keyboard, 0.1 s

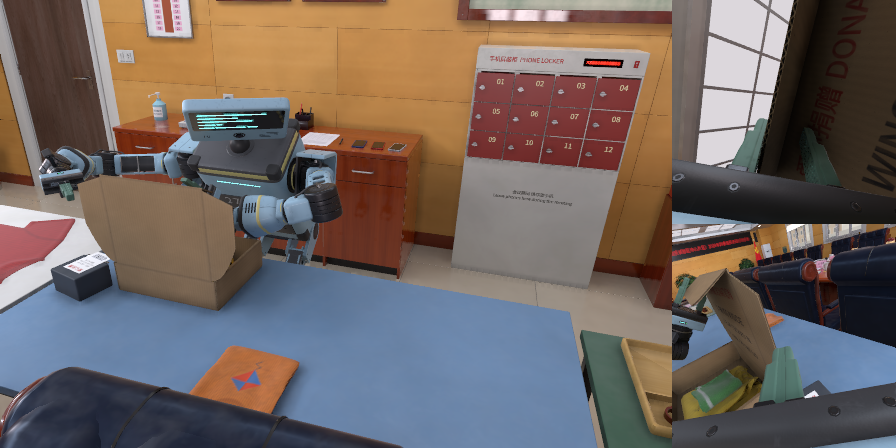R -767 502 1293, 58 17 -79, -81 0 -59, 0. L -396 436 1178, -35 -70 -62, -22 71 -67, 38. Base. Camera 1536, 0 41 91, 100 -1 0

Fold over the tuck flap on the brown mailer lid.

L> d2 r2 w5 i3 l1 z22
